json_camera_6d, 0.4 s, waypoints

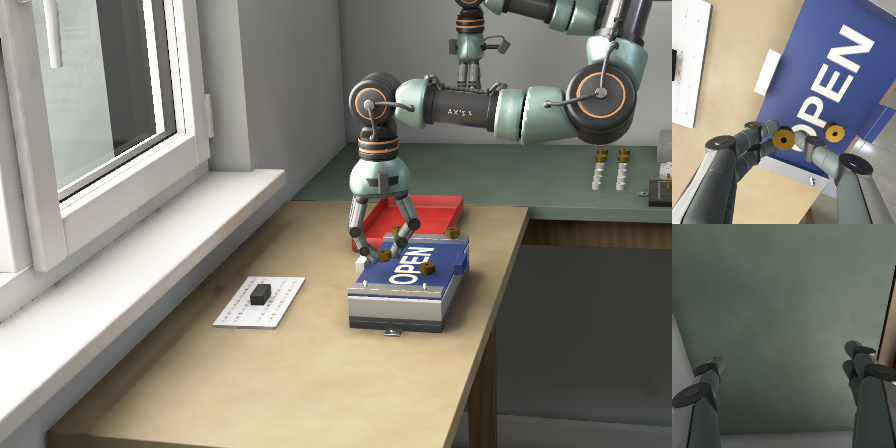R 292 -265 2405, 6 95 31, -26 31 -91, 126, tips 0 -75 146, 12 74 147, -12 74 147. L 72 40 1702, 5 95 31, 99 -8 8, 15, tips 0 18 145, 12 -13 147, -12 -14 146. Base. Camera 664, -5 -95 -31
{"right": {"position": [0.292, -0.265, 2.405], "rotation": [0.964, 0.028, -0.266, -0.261, 0.311, -0.914], "gripper": 0.126, "thumb": [0.000, -0.075, 0.146], "index": [0.012, 0.074, 0.147], "middle": [-0.012, 0.074, 0.147]}, "left": {"position": [0.072, 0.040, 1.702], "rotation": [-0.104, -0.304, 0.947, 0.993, -0.083, 0.082], "gripper": 0.015, "thumb": [0.000, 0.018, 0.145], "index": [0.012, -0.013, 0.147], "middle": [-0.012, -0.014, 0.146]}, "base": [0.000, 0.000, 0.000]}

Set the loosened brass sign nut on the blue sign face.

{"right": {"position": [0.292, -0.265, 2.405], "rotation": [0.964, 0.028, -0.266, -0.261, 0.310, -0.914], "gripper": 0.126, "thumb": [0.000, -0.075, 0.146], "index": [0.012, 0.074, 0.147], "middle": [-0.012, 0.074, 0.147]}, "left": {"position": [0.077, 0.059, 1.715], "rotation": [0.260, -0.312, 0.914, 0.964, 0.029, -0.265], "gripper": 0.000, "thumb": [0.000, 0.006, 0.141], "index": [0.012, -0.003, 0.143], "middle": [-0.012, -0.005, 0.143]}, "base": [0.000, 0.000, 0.000]}
